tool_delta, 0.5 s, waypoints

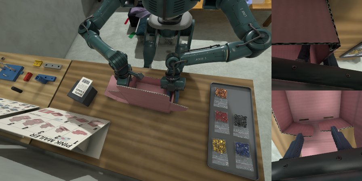R -134 613 320, 0 100 -1, -16 -1 -99, 65. L 93 661 244, 3 83 -56, 93 -23 -30, 27. Base. Camera 702, -14 90 42, 99 16 0

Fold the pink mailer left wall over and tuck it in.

R499500512501500500501 L510494519498499501496 B500500500
